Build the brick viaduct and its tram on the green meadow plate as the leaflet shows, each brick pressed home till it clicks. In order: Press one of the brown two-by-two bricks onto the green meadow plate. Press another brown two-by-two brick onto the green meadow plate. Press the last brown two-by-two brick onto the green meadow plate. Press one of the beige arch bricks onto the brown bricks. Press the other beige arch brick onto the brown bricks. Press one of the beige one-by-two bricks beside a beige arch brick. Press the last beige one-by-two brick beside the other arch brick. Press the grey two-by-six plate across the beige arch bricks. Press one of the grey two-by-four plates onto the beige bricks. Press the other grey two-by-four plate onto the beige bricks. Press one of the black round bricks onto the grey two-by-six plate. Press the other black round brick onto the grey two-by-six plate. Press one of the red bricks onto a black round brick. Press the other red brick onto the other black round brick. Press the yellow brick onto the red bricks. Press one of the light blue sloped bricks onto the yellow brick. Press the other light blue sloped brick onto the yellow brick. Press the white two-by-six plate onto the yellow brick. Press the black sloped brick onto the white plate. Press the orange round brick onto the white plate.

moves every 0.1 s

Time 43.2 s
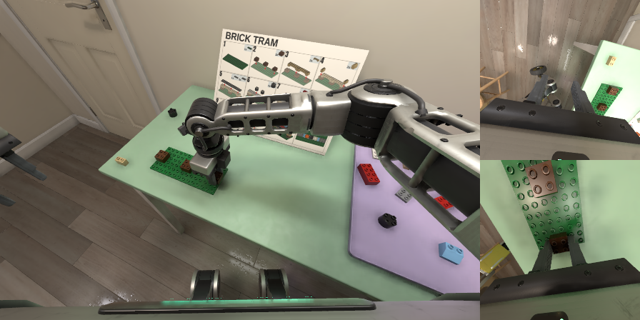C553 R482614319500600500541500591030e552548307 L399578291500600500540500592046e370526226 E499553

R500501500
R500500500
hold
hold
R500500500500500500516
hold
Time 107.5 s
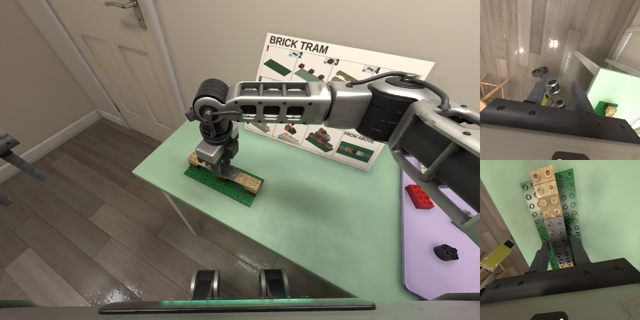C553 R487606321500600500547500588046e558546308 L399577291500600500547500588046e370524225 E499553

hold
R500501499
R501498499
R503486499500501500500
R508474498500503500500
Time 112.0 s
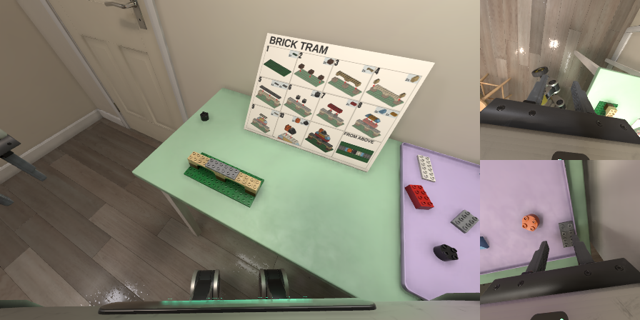C553 R682605218500600500586500450046e618527195 L399578291500600500547500588046e370524225 E499553

R511501490
R504500497
R501500500500500500500
R500500500
hold
hold
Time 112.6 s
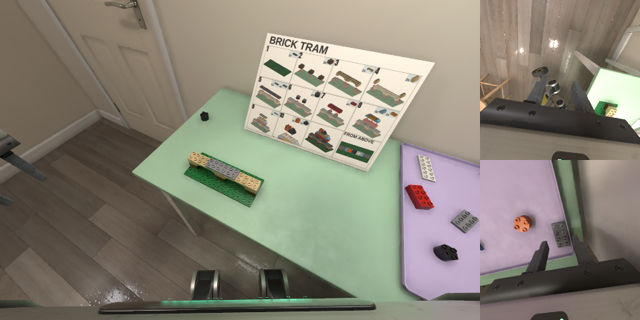C553 R684606216500600500586500448046e619528196 L399578291500600500547500588046e370524225 E499553

hold
R500505498500500500462
R500511497
R500514498
R499515500
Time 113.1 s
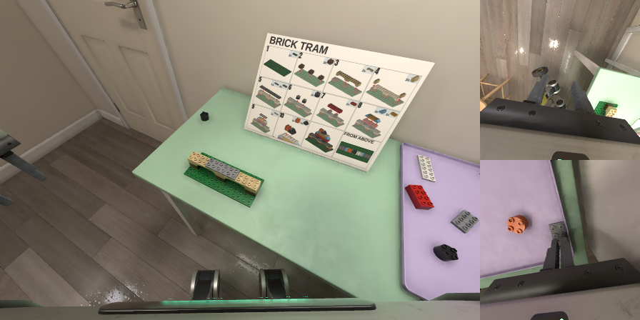C553 R684610215500600500585500448005e619530197 L399578291500600500547500588046e370524225 E499553

R500512500
R500508500
R500506500
R499505501
R497503502
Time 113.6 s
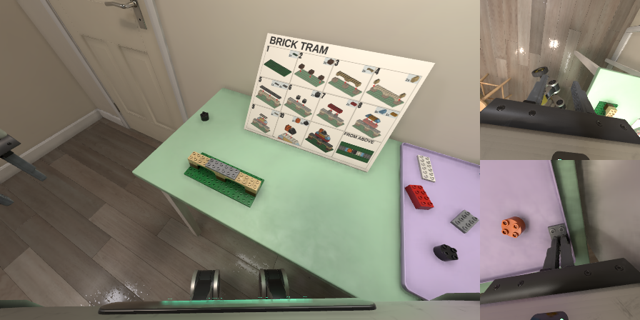C553 R684614216500600500585500448005e620532198 L399578291500600500547500588046e370524225 E499553

R494502503
R489503505e496499492
R486503506e493498489
R488503505
R491503504
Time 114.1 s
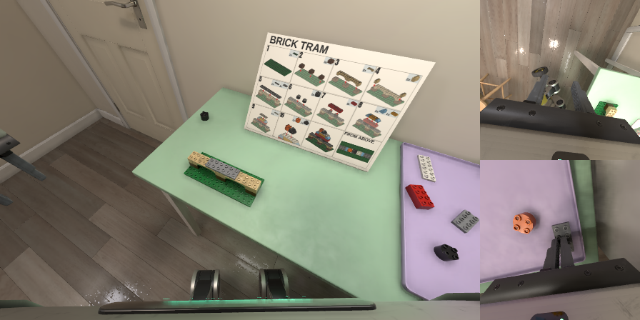C553 R679613218500600500586500448005e617530194 L399578291500600500547500588046e370524225 E499553

hold
R497502501
R499500500
R500497500
hold
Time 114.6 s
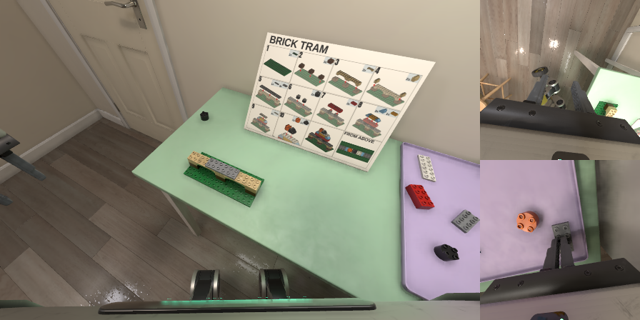C553 R678613218500600500586500448005e617529193 L399577291500600500547500588046e370524225 E499553

R500498500
hold
hold
R500490500500500500540
R501480499500500500540
R501481499500500500520
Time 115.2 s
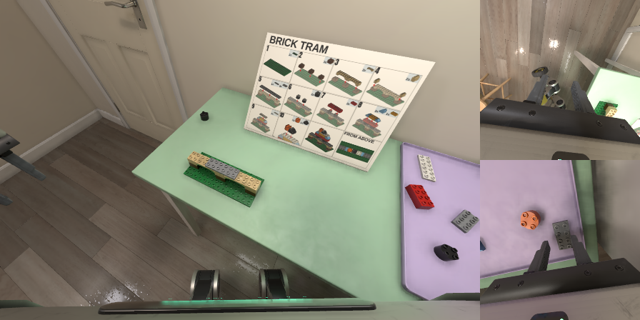C553 R678609218500600500586500448041e616527192 L399577291500600500547500588046e370524225 E499553

R502488499
R501494499
R501498500
hold
hold
